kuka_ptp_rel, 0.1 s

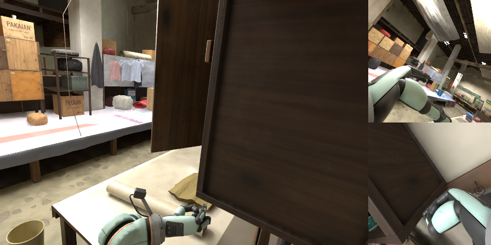R joints 104 39 27 126 -23 -121 71, 179 -513 1525, 70 -71 -7, -70 -70 14, 0, tips 20 40 69, 15 43 105, 5 37 66. L joints 83 83 -1 108 93 -79 129, 409 269 1574, 62 -79 -4, -75 -57 -34, 81, tips 13 10 103, 18 -89 104, 3 -89 105. Torso joints 275. Camera -214 -361 1857, 95 -20 -25, -18 -98 9

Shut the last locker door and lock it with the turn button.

R: PTP_REL {A1 -0.11, A2 0.00, A3 -0.42, A4 -0.14, A5 -0.24, A6 -0.02, A7 0.00}
R: SET_thumb({thumb_x -1.4, thumb_y -0.8, thumb_z -1.0})
